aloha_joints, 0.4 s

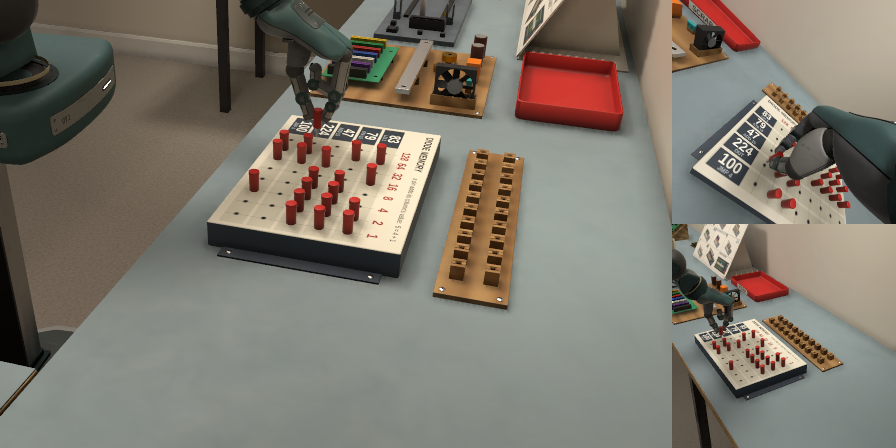R joints 8 1 134 8 0, 493 -43 74, 0 0 -100, 99 -13 0, 0, tips 15 36 124, 17 56 126, 6 45 63. Torso joints 485. Camera 631 -936 447, -11 86 -51, 99 15 4
[0.134, 0.019, 2.339, 0.134, -0.004, 0.00, 0.015, 0.036, 0.124, 0.017, 0.056, 0.126, 0.006, 0.045, 0.063, 0.485]

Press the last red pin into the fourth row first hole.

[0.137, 0.020, 2.351, 0.125, -0.001, 0.00, 0.018, 0.052, 0.118, 0.019, 0.039, 0.119, 0.006, 0.045, 0.063, 0.485]
